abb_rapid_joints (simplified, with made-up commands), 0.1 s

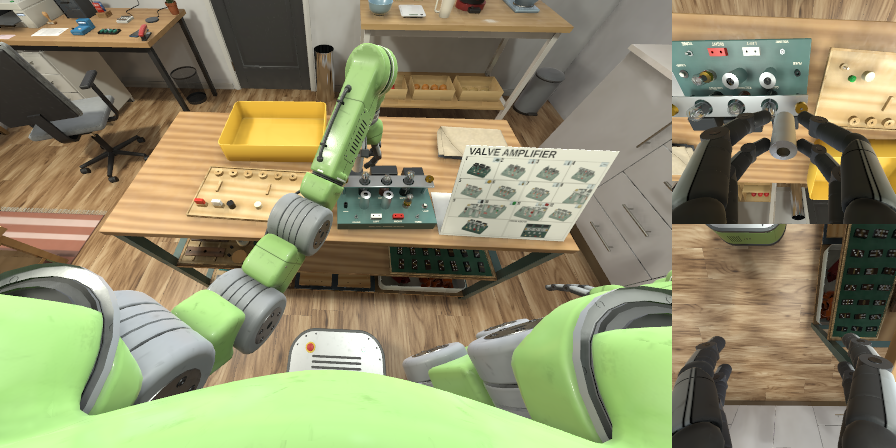R joints 71 -13 73 56 112 157 39, 218 -594 868, 0 0 -100, 100 3 0, 126, tips 18 -74 147, 18 74 147, -18 74 147, -18 -74 147. L joints -27 34 51 42 99 165 39, 596 -45 1022, 17 0 -99, 0 100 0, 28, tips 18 22 147, 18 -22 147, -18 -23 147, -18 23 147. Torso joints 647. Base. Camera 101 0 1478, 52 2 -86, 4 -100 0
T_ROB_R: MoveAbsJ [71.0,-12.5,73.3,55.6,112.0,157.1,39.2], v10, fine, tool0;
T_ROB_R: g_MoveTo 126.1;
T_ROB_R: Set_thumb [18.4,-73.9,146.7];
T_ROB_R: Set_index [18.4,73.7,146.7];
T_ROB_R: Set_middle [-18.4,73.7,146.7];
T_ROB_R: Set_ring [-18.4,-73.7,146.7];
T_ROB_L: MoveAbsJ [-27.1,33.7,51.4,42.2,99.4,165.1,39.1], v10, fine, tool0;
T_ROB_L: g_MoveTo 28.2;
T_ROB_L: Set_thumb [18.4,22.3,146.5];
T_ROB_L: Set_index [18.4,-22.0,146.7];
T_ROB_L: Set_middle [-18.4,-22.8,146.9];
T_ROB_L: Set_ring [-18.4,22.7,146.7];
Set_torso [646.6];
Set_base [0.0,0.0,0.0];

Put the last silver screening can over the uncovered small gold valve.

T_ROB_R: Set_index [18.4,73.6,146.7];
T_ROB_R: Set_middle [-18.4,73.6,146.7];
T_ROB_R: Set_ring [-18.4,-73.6,146.7];
T_ROB_L: MoveAbsJ [-32.1,39.5,42.7,44.6,99.9,164.1,45.3], v400, fine, tool0;
T_ROB_L: g_MoveTo 28.0;
T_ROB_L: Set_thumb [18.4,22.5,146.6];
T_ROB_L: Set_index [18.4,-21.8,146.2];
T_ROB_L: Set_middle [-18.4,-16.9,144.9];
T_ROB_L: Set_ring [-18.4,18.1,145.4];
